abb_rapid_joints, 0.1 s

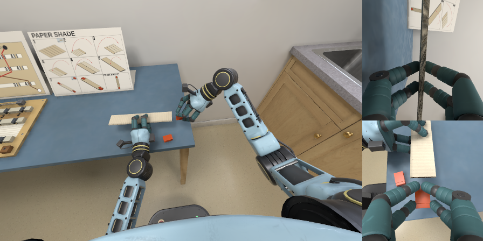R joints 30 19 -21 101 63 -95 44, 487 -61 952, 6 64 -77, 99 -10 0, 1, tips 19 -11 129, 19 5 127, -19 19 131, -19 -18 130. L joints -22 -5 -21 113 90 18 81, 505 104 934, 100 0 0, 0 7 100, 0, tips 19 6 126, 19 -10 126, -19 -11 126, -19 4 127. Torso joints 716. Base. Camera 125 -11 1406, 58 -8 -81, -13 -99 0
T_ROB_R: MoveAbsJ [29.6,18.7,-21.1,101.1,63.1,-95.5,43.9], vmax, fine, tool0;
T_ROB_R: g_MoveTo 0.6;
T_ROB_R: Set_thumb [18.6,-11.4,128.5];
T_ROB_R: Set_index [18.6,5.4,127.0];
T_ROB_R: Set_middle [-18.6,19.1,130.7];
T_ROB_R: Set_ring [-18.6,-18.1,130.4];
T_ROB_L: MoveAbsJ [-21.8,-5.1,-21.2,112.9,89.7,17.7,81.3], vmax, fine, tool0;
T_ROB_L: g_MoveTo 0.0;
T_ROB_L: Set_thumb [18.7,5.9,126.2];
T_ROB_L: Set_index [18.6,-9.7,126.4];
T_ROB_L: Set_middle [-18.6,-11.3,126.1];
T_ROB_L: Set_ring [-18.6,4.1,126.6];
Set_torso [715.6];
Set_base [0.0,0.0,0.0];

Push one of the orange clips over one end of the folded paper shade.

T_ROB_R: MoveAbsJ [30.6,17.2,-22.5,100.4,61.9,-94.9,44.9], vmax, fine, tool0;
T_ROB_R: g_MoveTo 0.1;
T_ROB_R: Set_thumb [18.6,-10.6,127.7];
T_ROB_R: Set_index [18.6,4.6,126.4];
T_ROB_R: Set_middle [-18.6,5.7,125.9];
T_ROB_R: Set_ring [-18.6,-6.0,126.4];
T_ROB_L: Set_thumb [18.7,-9.6,117.5];
T_ROB_L: Set_index [18.6,16.4,109.4];
T_ROB_L: Set_middle [-18.6,20.1,100.5];
T_ROB_L: Set_ring [-18.6,-18.9,111.6];
